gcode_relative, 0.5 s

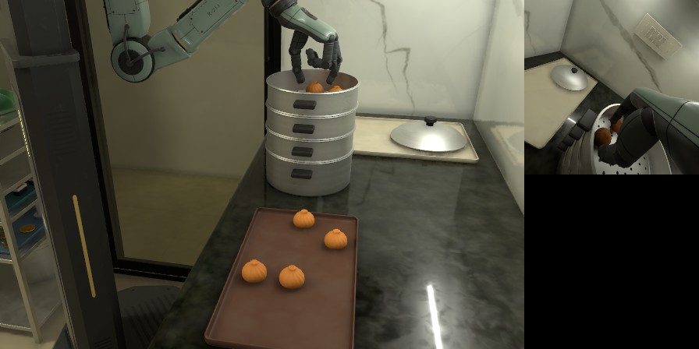R 430 -246 1048, 2 -2 -100, 71 -70 3, 30, tips 20 22 149, 19 90 150, 8 52 89, -13 48 79. Base. Camera -247 -1131 1336, 46 77 -44, 86 -52 0

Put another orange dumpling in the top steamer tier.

G91 G1 X-32.5 Y-59.8 Z55.9 A-1.7 B0.2 C7.9 S29.5
